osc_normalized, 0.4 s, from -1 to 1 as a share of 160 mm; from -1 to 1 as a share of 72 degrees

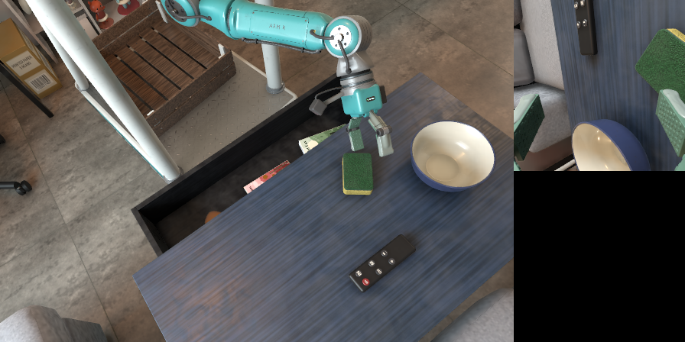R 868 18 683, 65 -39 -65, -65 16 -74, 96. Camera 1039 -356 1357, -41 24 -88, 69 71 -13

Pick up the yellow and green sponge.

[-0.127, 0.081, -0.138, -0.359, 0.227, 0.223, -1.00]
